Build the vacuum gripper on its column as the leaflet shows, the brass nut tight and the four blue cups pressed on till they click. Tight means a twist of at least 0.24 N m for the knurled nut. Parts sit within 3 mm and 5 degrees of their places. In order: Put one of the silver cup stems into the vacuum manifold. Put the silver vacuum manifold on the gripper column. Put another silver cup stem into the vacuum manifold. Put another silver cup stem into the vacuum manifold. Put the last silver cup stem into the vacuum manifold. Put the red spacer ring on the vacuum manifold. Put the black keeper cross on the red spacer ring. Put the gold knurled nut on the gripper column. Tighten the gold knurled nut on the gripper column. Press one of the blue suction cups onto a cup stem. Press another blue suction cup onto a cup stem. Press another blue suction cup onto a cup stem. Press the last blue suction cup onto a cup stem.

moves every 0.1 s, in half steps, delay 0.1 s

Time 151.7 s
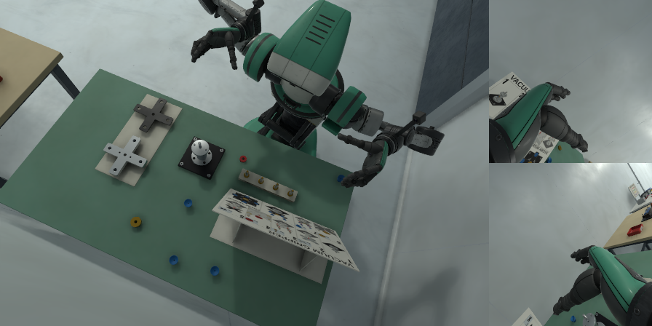C567 R492660395489512401404475508096t515488623i521606624m504606625r487607622l472604602e484695507 L577652317401486503501511599096t515512623i521394624m504394625r487393622l472396602e687714363

hold
R502494501 L502494501e501492503
R504482505e511478512 L504482505e505480508
R505466508499500502500e521460520 L506466506499500502500e508464510
R506454509e526444523 L506454509e508450510
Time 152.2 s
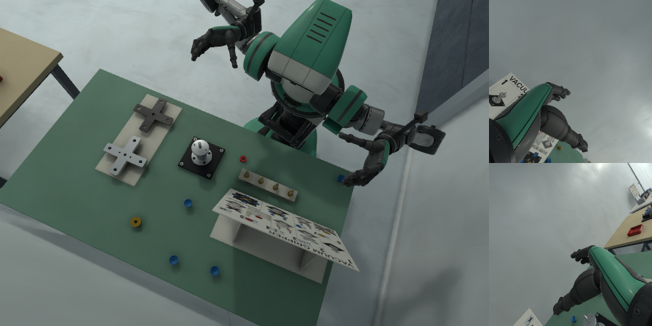C567 R493656395489512401404474508096t515488623i521606624m504606625r487607622l472604602e486691509 L577648318401485503501512599096t515512623i521394624m504394625r487393622l472396602e688711364

R504446505e527434521 L504446505e504446500
R502446501500500500500e528430520 L501444503e501448494
R500452500e522436518 L500452500498500499500e502452497
R500458500e518438516 L501458498e506452501
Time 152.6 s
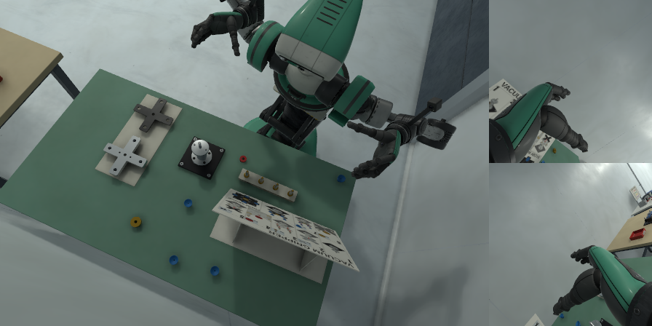C567 R494645396489511401404474508096t515488623i521606624m504606625r487607622l472604602e492677514 L578637319401485503501512599096t515512623i521394624m504394625r487393622l472396602e688700364

R499458502e518438516 L501458498e507450504
R500458500e519436514 L500458500e505450503
R500458500e520436513 L500458500e503454499
R498458499e519436512 L498458499e501454498
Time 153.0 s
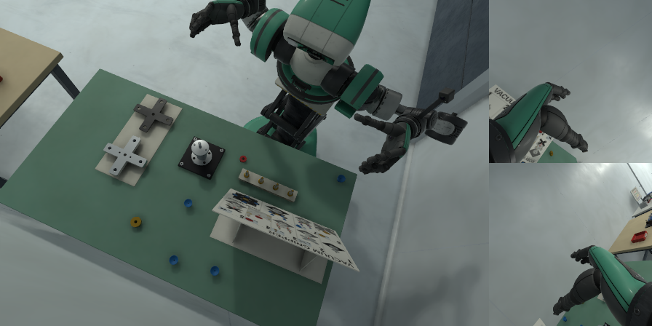C567 R494636396489511401404474508096t515488623i521606624m504606625r487607622l472604602e495664517 L578628319401485503501513599096t515512623i521394624m504394625r487393622l472396602e689690364

R498458499e519436512 L497460498e503452499
R498458499e517436511 L499460497e503452499
R498458499e518434509 L499458497e501454498
R498458499e518434509 L499456497e501452498
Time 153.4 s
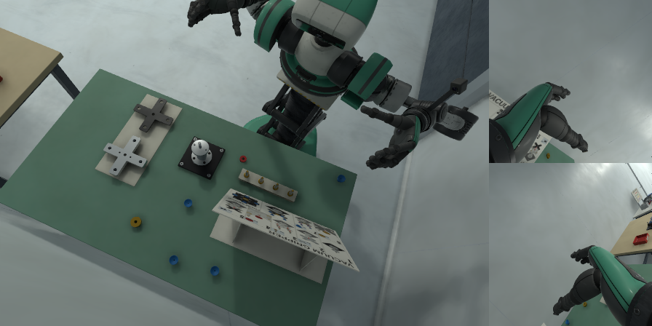C567 R493627396489511401404474508096t515488623i521606624m504606625r487607622l472604602e499651519 L578619319401485503502513599096t515512623i521394624m504394625r487393622l472396602e690680364

R498460496e519434507 L496460495503498499500e501452498
R496464495501500498500e516438505 L496466495e502454501
R496476495e510446504 L496476495e506456509
Re506466501 L498488496501500498500e505470508
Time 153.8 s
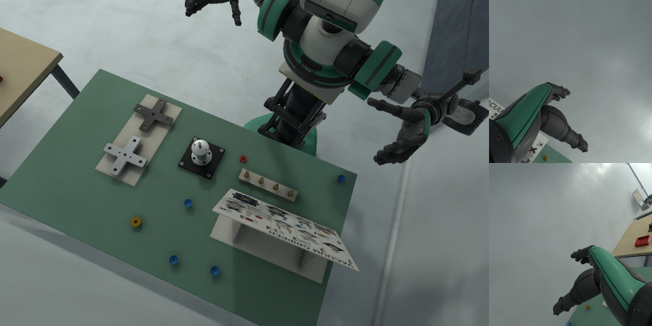C567 R493620395489511401404474508096t515488623i521606624m504606625r487607622l472604602e502638520 L577612317401485503501512599096t515512623i521394624m504394625r487393622l472396602e690671364

R498498499
L498504499
hold
hold
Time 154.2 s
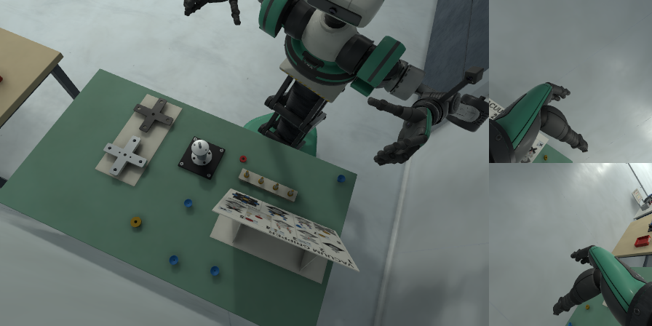C567 R492620394489512401404475508096t515488623i521606624m504606625r487607622l472604602e502636520 L576612317401486503501511599096t515512623i521394624m504394625r487393622l472396602e691669365

R502498501
B499497503
B497489511
B495477523
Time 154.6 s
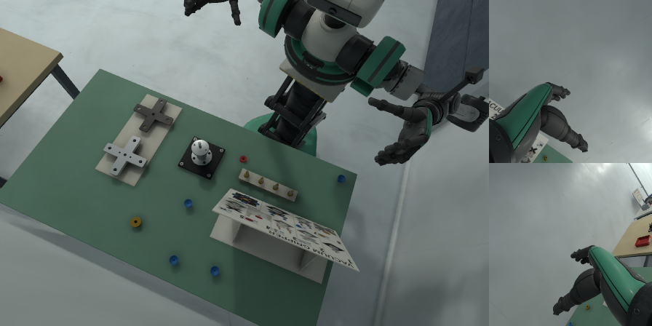C567 R493620394490512401404474506096t515488623i521606624m504606625r487607622l472604602e501636521 L578613317401486501500511599096t515512623i521394624m504394625r487393622l472396602e691669367

B494467533
B493459541
B492454546
B491452548
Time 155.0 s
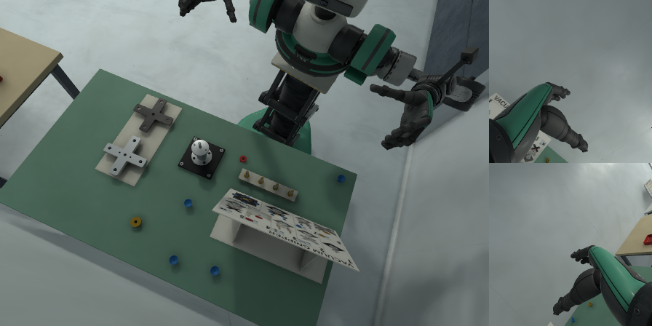C567 R488620396501512401403474496096t515488623i521606624m504606625r487607622l472604602e483636522 L581612329401486490489511599096t515512623i521394624m504394625r487393622l472396602e689669390

B491454546
B492458542
B494466534
B495476524
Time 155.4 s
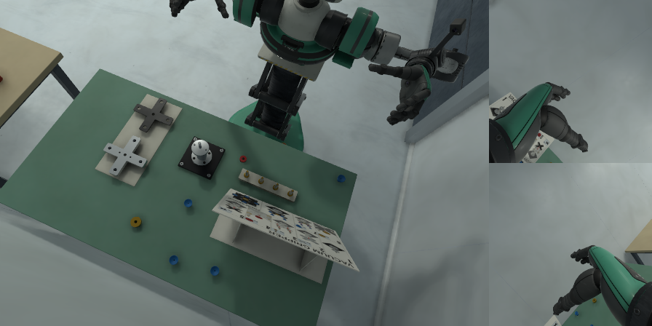C567 R484620397513511402405475484096t515488623i521606624m504606625r487607622l472604602e464636520 L584612342403486479477511597096t515512623i521394624m504394625r487393622l472396602e684669415

B497487513
hold
hold
hold
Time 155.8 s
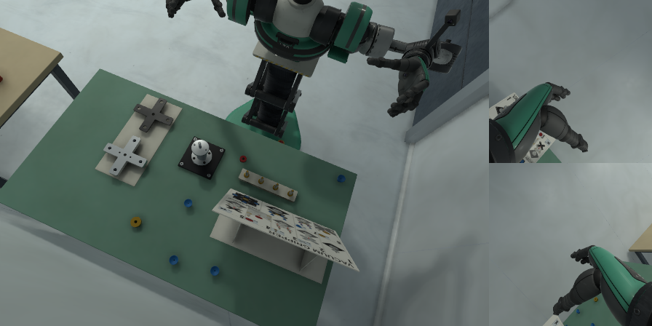C567 R484620396516512402405474482096t515488623i521606624m504606625r487607622l472604602e460636520 L585612343404486476475511596096t515512623i521394624m504394625r487393622l472396602e682669419

hold
hold
hold
hold
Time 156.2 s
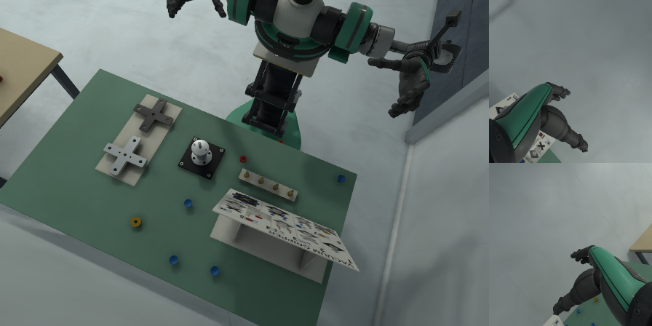C567 R483620396516511402405474482096t515488623i521606624m504606625r487607622l472604602e460636520 L585612344404486476475511596096t515512623i521394624m504394625r487393622l472396602e682669419

R503498499
hold
hold
hold
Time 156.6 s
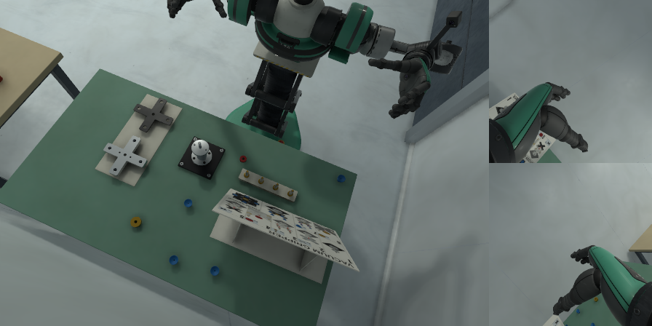C567 R484620396516512402405474482096t515488623i521606624m504606625r487607622l472604602e460636520 L585612343404486476475511596096t515512623i521394624m504394625r487393622l472396602e682669419

R496500500500498496500
R489502498500496486500
R480502494498494473500e490516501
R469504493497490460500e486524500
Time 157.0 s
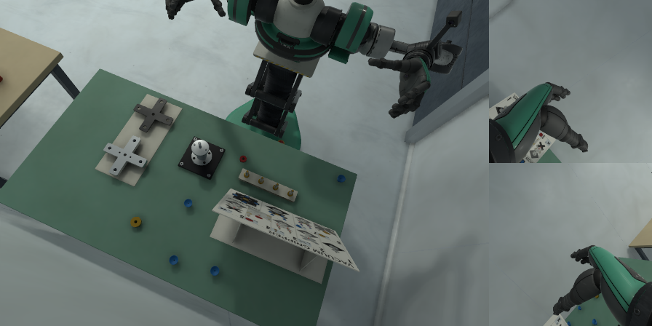C567 R482620395519509402403484480096t515488623i521606624m504606625r487607622l472604602e459638520 L585612343404486476475511596096t515512623i521394624m504394625r487393622l472396602e682669419

R459502491496486446500e478534501
R453502489495482433500e472544499
R446500488489478420500e471554498
R440500486485476408500e468564494
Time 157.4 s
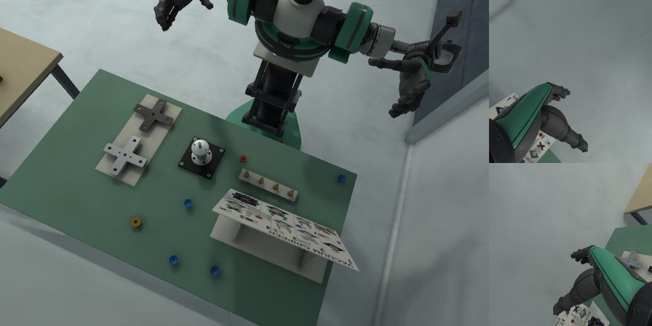C567 R473620393532493405410527467096t515488623i521606624m504606625r487607622l472604602e453647520 L585612344404486476475511596096t515512623i521394624m504394625r487393622l472396602e682669419

R431496485480474396500e466572490
R420492485475470385500e466580483
R404490487467470376500e468588480
R385496487462470368500e471596470
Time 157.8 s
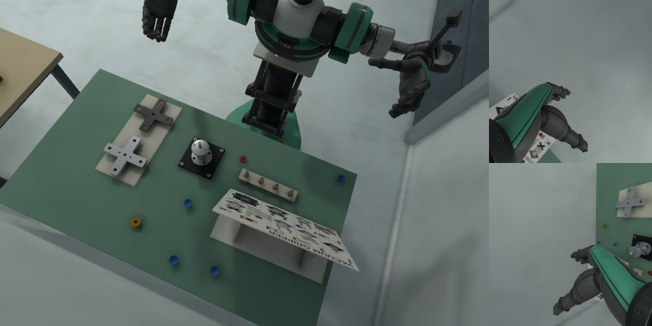C567 R456618390526450417464574444096t515488623i521606624m504606625r487607622l472604602e446663517 L585612343404486476475511596096t515512623i521394624m504394625r487393622l472396602e682669419

R366508484458472360500
R344532478456476352500e482604453
R327562472453480345500e491606447
R319600465452484343500e498602440
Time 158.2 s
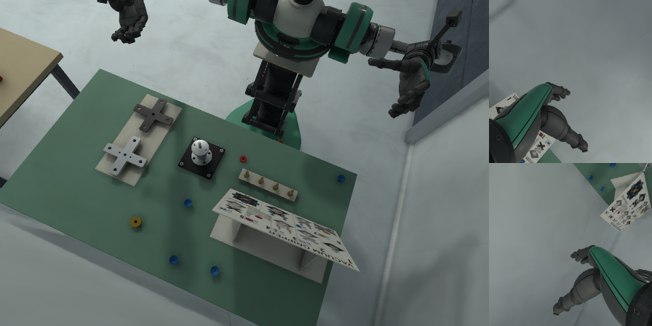C567 R423623387468428438547544424096t515488623i521606624m504606625r487607622l472604602e443685508 L585612343404486476475511596096t515512623i521394624m504394625r487393622l472396602e683669419

R324636456450490342500
R342658451450496342500
R372652448447500344500
R405616452440504347500
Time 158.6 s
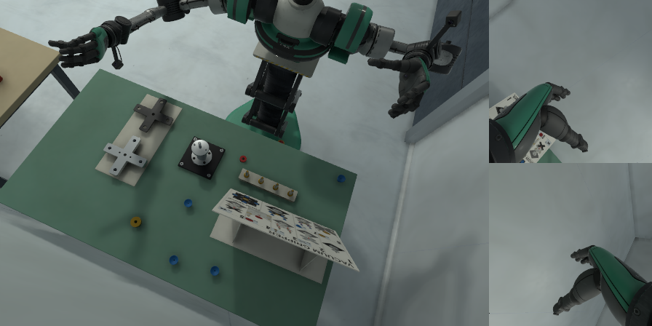C567 R388654377413482454549451427096t515488623i521606624m504606625r487607622l472604602e445703492 L585612343404486476475511596096t515512623i521394624m504394625r487393622l472396602e682669419

R439556457434506357500
R469506462434506372500e517502397
R493484462442506386500e513480407
R512488462453506395500e510466419
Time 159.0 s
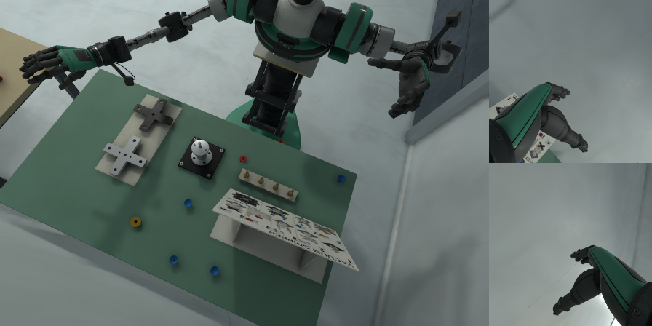C567 R380663368425544450474412461096t515488623i521606624m504606625r487607622l472604602e448705472 L585612343404486476475511596096t515512623i521394624m504394625r487393622l472396602e682669419

R527514458469504403500e510464431
R538544455485502411500e510466443
R547576454501500416500e511472453
R555598461513500423500e510478461
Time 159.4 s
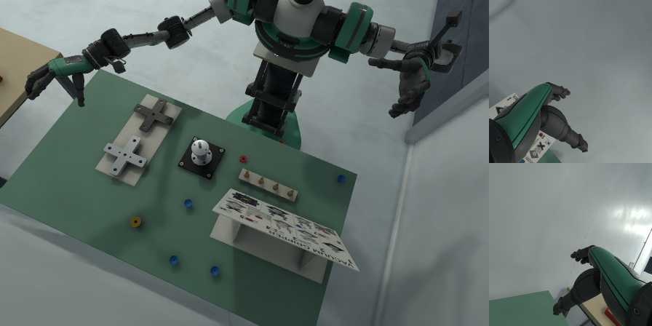C567 R389674359465575444422443472096t515488623i521606624m504606625r487607622l472604602e450698459 L585612343404486476475511596096t515512623i521394624m504394625r487393622l472396602e682669419

R557608472521498433500e510484469
R554602485523496444500e509490478
R549586493521494454500e508494484
R543568496520494465500e507496485
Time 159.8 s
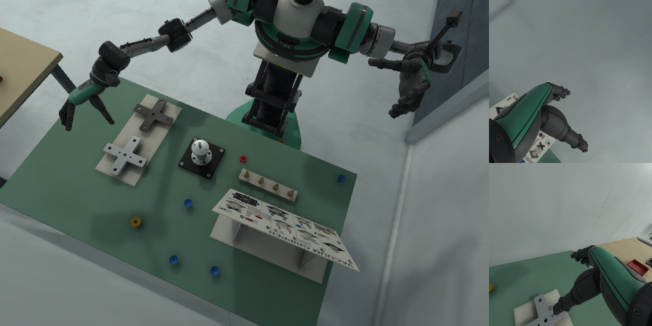C567 R401696355502590456408485465096t515488623i521606624m504606625r487607622l472604602e452696454 L585612343404486476475511596096t515512623i521394624m504394625r487393622l472396602e682669419

R532550499516496475500e505496489
R521530501510498485500e501496494
R509512501504498493500
hold
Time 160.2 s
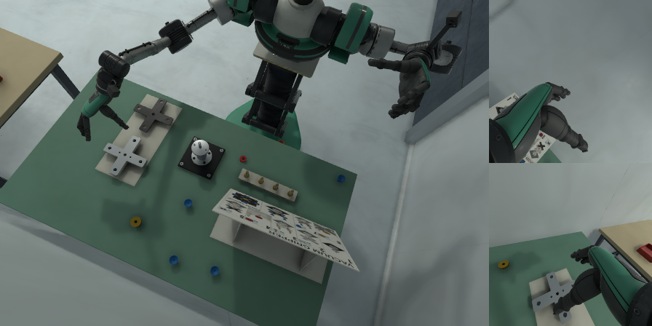C567 R407703355514592464407500462096t515488623i521606624m504606625r487607622l472604602e453696453 L585612343404486476475511596096t515512623i521394624m504394625r487393622l472396602e682669419

hold
R500498500500500500500
hold
Lm500502500
Li498500500m500519499r500511501l500502501
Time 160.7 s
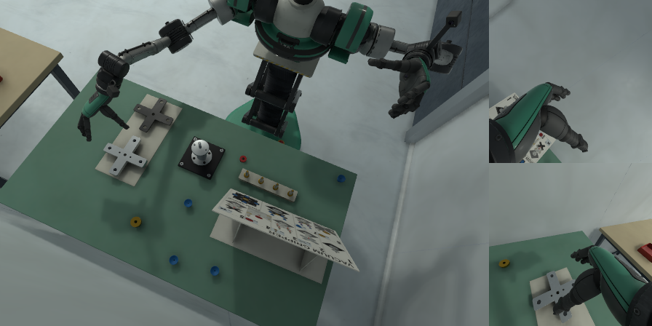C567 R407703355515592464407500462096t515488623i521606624m504606625r487607622l472604602e453695453 L585612343404486476475511596096t515512623i521394624m504394625r487393622l472396602e682669419

Li496500500m500544485r500542494l502524507
Li495500500m502555462r502563467l506554496
Lm502540457r503550448l507560468
Li498500500m502517470l505538455
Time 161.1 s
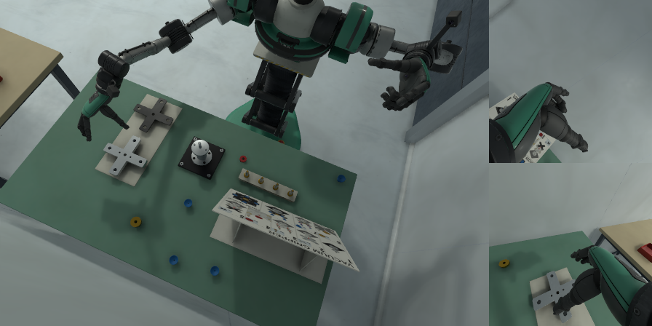C567 R407703355515592464407500462096t515488623i521606624m504606625r487607622l472604602e453695453 L585612343404486476475511596073t515512623i516395624m505453590r489457590l477451597e682669419

Ll501511465
Lm500501494l500500486
Lm500500495r500500498l500498495
Rm500498500 Lr500499496l501499497
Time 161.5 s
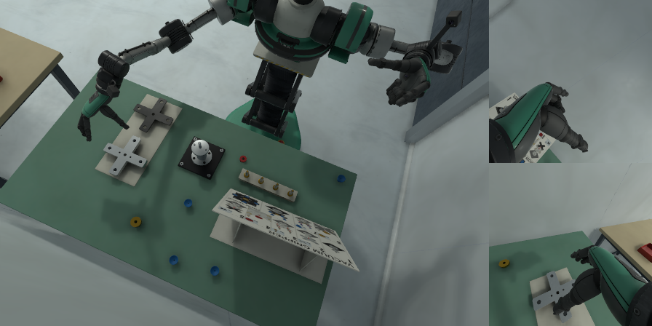C567 R407703355515592464407500462096t515488623i521606624m504606625r487607622l472604602e453695453 L585612343404486476475511596072t515512623i515394624m506457576r490461570l479462562e682669419

Ri498500500m500481499r500489501l500498501
Ri496500500m500456485r500458494l502476507 Lr500500498l500500499
Ri495500500m502445462r502437467l506446496 Lr500500499
Rm502460457r503450448l507439468
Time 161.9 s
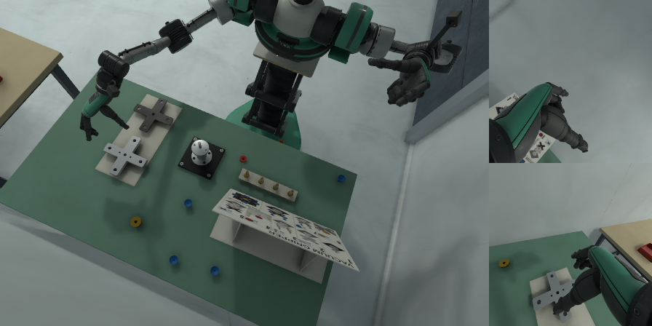C567 R407703355515592464407500462080t515488623i517606624m504560608r488561613l474576609e453696453 L585612343404486476475511596072t515512623i515394624m506457574r490460567l479461560e682669419

Ri498500500m502483470l505462455
Rl501490466
Rm500499494l500501484
Ri500499500m500500495r500501495
